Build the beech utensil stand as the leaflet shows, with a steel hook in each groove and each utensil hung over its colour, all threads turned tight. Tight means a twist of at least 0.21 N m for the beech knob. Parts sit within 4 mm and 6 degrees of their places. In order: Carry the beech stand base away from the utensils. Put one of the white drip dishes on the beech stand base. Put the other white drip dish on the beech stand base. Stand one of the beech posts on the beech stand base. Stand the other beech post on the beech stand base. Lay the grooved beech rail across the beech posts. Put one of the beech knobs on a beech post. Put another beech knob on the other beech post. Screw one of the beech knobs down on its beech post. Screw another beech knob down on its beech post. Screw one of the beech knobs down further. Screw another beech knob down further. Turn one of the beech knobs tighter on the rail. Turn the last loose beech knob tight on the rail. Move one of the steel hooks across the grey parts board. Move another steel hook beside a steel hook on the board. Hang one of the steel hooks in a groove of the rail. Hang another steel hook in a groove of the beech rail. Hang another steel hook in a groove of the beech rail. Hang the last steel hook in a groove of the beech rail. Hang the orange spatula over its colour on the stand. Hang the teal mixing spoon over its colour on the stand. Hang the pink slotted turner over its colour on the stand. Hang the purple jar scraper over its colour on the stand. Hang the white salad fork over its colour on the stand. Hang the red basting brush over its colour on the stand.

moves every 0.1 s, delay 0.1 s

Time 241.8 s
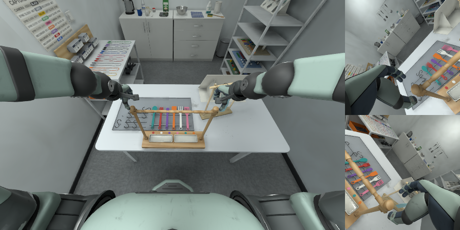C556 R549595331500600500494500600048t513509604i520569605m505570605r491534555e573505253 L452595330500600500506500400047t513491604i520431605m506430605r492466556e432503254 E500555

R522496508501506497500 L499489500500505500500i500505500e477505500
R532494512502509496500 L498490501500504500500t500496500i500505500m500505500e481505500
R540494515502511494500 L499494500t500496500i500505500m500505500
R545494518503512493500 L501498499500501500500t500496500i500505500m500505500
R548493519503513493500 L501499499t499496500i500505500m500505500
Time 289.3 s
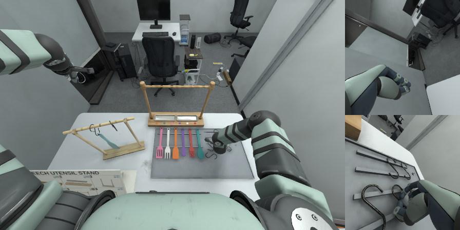C556 R582700319500600500581500558004t515528590i518550591m506538553r492536547e581589300 L387587357469595502546517413000t512465604i520459605m505459605r491466551e415516270 E500555

Rt500493501i498504501m500500506r500498507
Rt499498501m500500505r500498505
Rt500502500i499500500m500500504r500499504 Lt500498499
Rt500503500i499500500m500499503
Rt500503500
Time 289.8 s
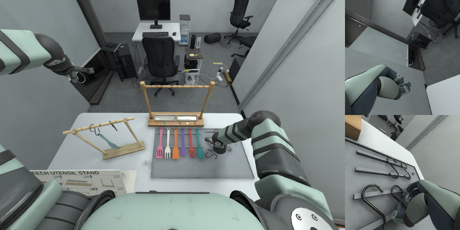C556 R582700319500600500581500558009t515524591i515553592m506537561r492534555e581589299 L387587357469595502546517413000t512465604i520459605m505459605r491466551e415516270 E500555

Rm500500501r500500501 Lt500497499
hold
R500496499
R500490499
R500482499499499500500
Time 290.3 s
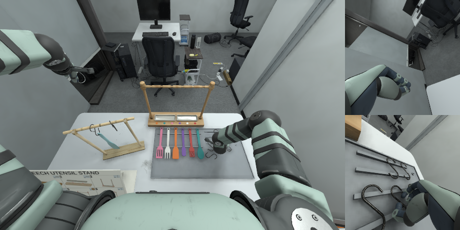C556 R582698319500600500581500558007t515525591i515553592m506537562r492534556e581587300 L387587357469595502546517413000t512465604i520459605m505459605r491466551e415516270 E500555

R500475498498497501500
R498476497496493502500
R495485495493488503500
R494494493491485504500
R494499493490484505500
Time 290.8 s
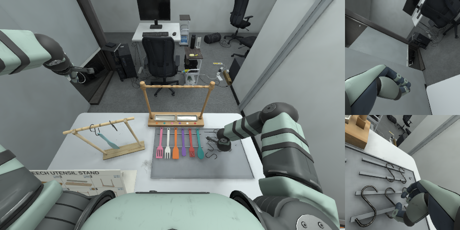C556 R580689317497599490571509570007t515525591i515553592m506537562r492534556e586576299 L387587357469595502546517413000t512465604i520459605m505459605r491466551e415516270 E500555

R493501493491484505500
R493501493491483505500
R493500492492482505500e509494496
R493500492494482505500
R492501492495482505500
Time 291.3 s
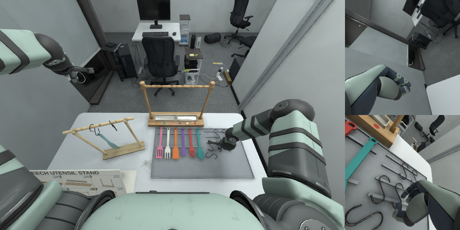C556 R576689313494596474544526586007t515525591i515553592m506537562r492534556e590571296 L387586357469595502546517413000t512465604i520459605m505459605r491466551e415516270 E500555

R492501492497482505500
R493501492498481505500
R493500492499481505500
R492500492500481505500
R492500491502481505500
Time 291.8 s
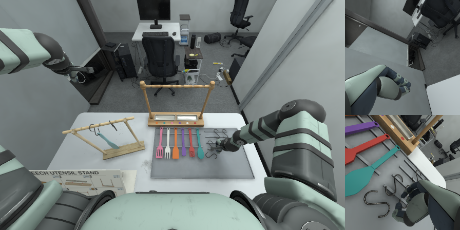C556 R572690309496595469510532594007t515525591i515553592m506537562r492534556e593569294 L387586357469595502546517413000t512465604i520459605m505459605r491466551e415516270 E500555

R492501491503482505500
R492501491505482504500
R492500491506482503500
R493500490507482503500
R492500490508482503500
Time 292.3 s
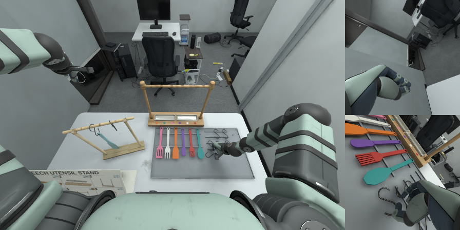C556 R568691305499597476476522594007t515525591i515553592m506537562r492534556e597572292 L387586358469595502546517413000t512465604i520459605m505459605r491466551e415516270 E500555

R492500490510483502500
R493501490511484501500
R493501491511484501500
R494500492510485502500
R495500493508487502500
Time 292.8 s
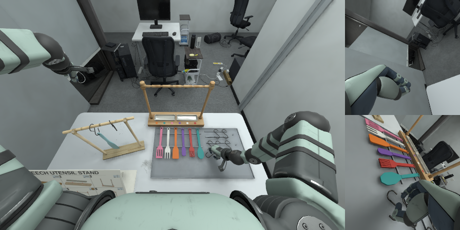C556 R564691301500600495448505585007t515525591i515553592m506537562r492534556e600578289 L387586358469595502546517413000t512465604i520459605m505459605r491466551e415516270 E500555

R496500495506491501500
R498500497
hold
hold
R501503500500501500500
R502508502500502500500
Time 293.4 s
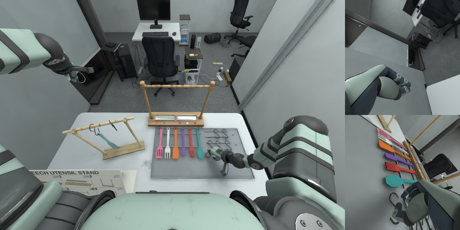C556 R563691300500600500441500581007t515525591i515553592m506537562r492534556e601581288 L387586358469595502546517413000t512465604i520459605m505459605r491466551e415516270 E500555

R503515504500503500500
R504519505500503500500
R503518503
R501513502500502500500
R501509500e499509498
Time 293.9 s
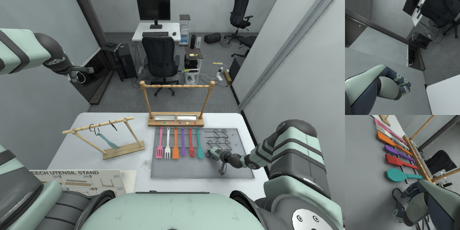C556 R565700302500600500445500583007t515525591i515553592m506537562r492534556e599588288 L387586358469595502546517413000t512465604i520459605m505459605r491466551e415516270 E500555

R500506500e500506498
R500503498
hold
hold
Ri500499501
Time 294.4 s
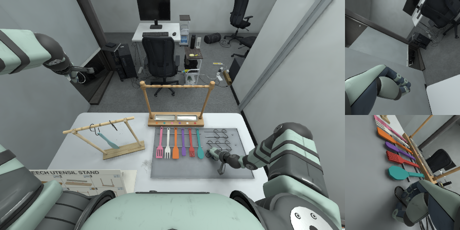C556 R565702303499600500446499584007t514526590i515553591m506537562r492534556e599590288 L387586358469595502546517413000t512465604i520459605m505459605r491466551e415516271 E500555

R501501498t500504500i500496501
hold
R501501498i500495500
Rt500503500i500495500
Ri500495500
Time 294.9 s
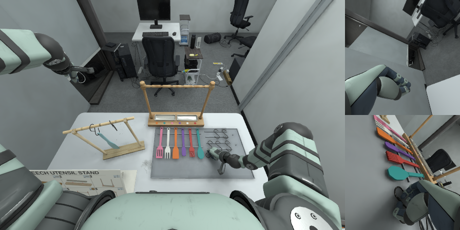C556 R565701303499600500446500584001t514529591i515550591m506537562r492534556e599590288 L387586358469595502546517413000t512465604i520459605m505459605r491466551e415516271 E500555

Rt500502500i500495500
Rt500503500
Rt500504500i500495500
Rt500504500
Rt500499500i500500501
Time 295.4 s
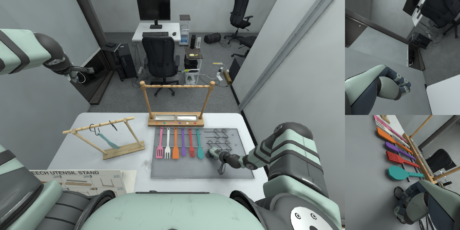C556 R565701303499600500446500584000t514532591i516545592m506537562r492534556e599590288 L387586358469595502546517413000t512465604i520459605m505459605r491466551e415516271 E500555

Rt501502498i501498498r500500499
Rt501503497i501497497m500500498r500500498
Rt501504498i501496498m500500497
Rr500500498
Rt500504498i500495498m500500497r500500498
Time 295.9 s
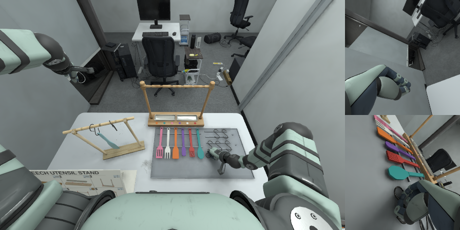C556 R565702303500600500446500584000t515533590i516545591m506537560r492534554e599590288 L387586358469595502546517413000t512465604i520459605m505459605r491466551e415516271 E500555

Rt500505498m500500497r500500498
Rt501506497i501494497r500500498
hold
R501498498t501507496i502493496m500500497r500500498
R501495498
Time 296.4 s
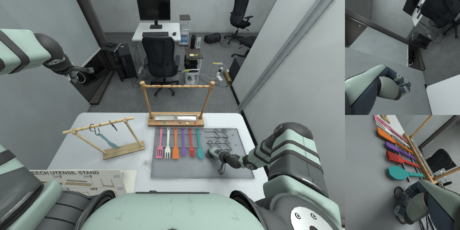C556 R565701303500600500446500584000t515533590i516545591m506537557r492534551e599589288 L387586358469595502546517413000t512465604i520459605m505459605r491466551e415516271 E500555

R500490499
R500486499i498494496m500501498r500500498
R500480502500502499500
R500477504500505500500
R500483509500511500500
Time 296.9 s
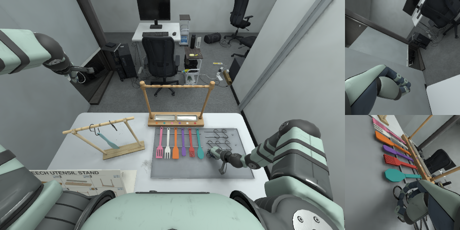C556 R565694303500600500447500585000t514533590i518544591m506538553r492534549e601582288 L387586358469595502546517413000t512465604i520459605m505459605r491466551e415516271 E500555

R501493514500516500500r500501499
R500498517500518500500
R500500516500518499500
R500501516500518499500
R500501515500518500500t502507497r500501499
